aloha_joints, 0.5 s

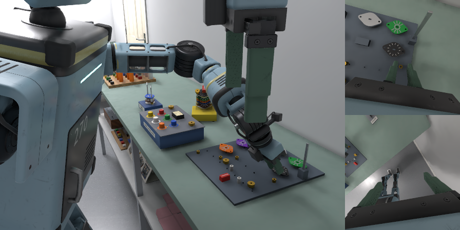R joints -2 139 35 99 137 -90 32, 398 -312 442, 0 0 -100, 0 -100 0, 110. L joints 102 16 -111 80 -121 70 100, 601 117 62, 46 20 -87, 40 -92 0, 25. Torso joints 490. Base. Camera 325 -639 547, -3 93 -37, 100 2 -4
[1.777, 0.283, -1.943, 1.399, -2.105, 1.220, 1.739, 0.23, -0.043, 2.424, 0.608, 1.732, 2.392, -1.578, 0.559, 1.00, 0.490, 0.000, 0.000, 0.000]

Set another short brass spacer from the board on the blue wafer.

[1.749, 0.276, -1.951, 1.378, -2.128, 1.199, 1.746, 0.23, -0.044, 2.424, 0.608, 1.732, 2.392, -1.578, 0.559, 1.00, 0.490, 0.000, 0.000, 0.000]
